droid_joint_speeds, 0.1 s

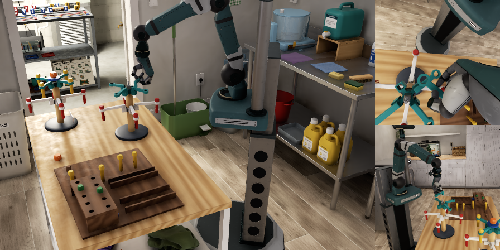R joints -15 8 110 61 -160, 497 89 296, 62 -5 -78, -78 7 -62, 4, tips 18 32 107, 18 59 108, 6 44 65. Torso joints 668. Base. Camera -40 1785 978, 15 -88 -46, -98 -17 0

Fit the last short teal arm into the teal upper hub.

[0.50, 0.16, -0.34, 0.19, 0.05, 1.00, 0.000, 0.000, 0.000, 0.000, 0.000, 0.000, 0.000, 0.000, 0.000, 0.000, 0.000, 0.000, 0.00]
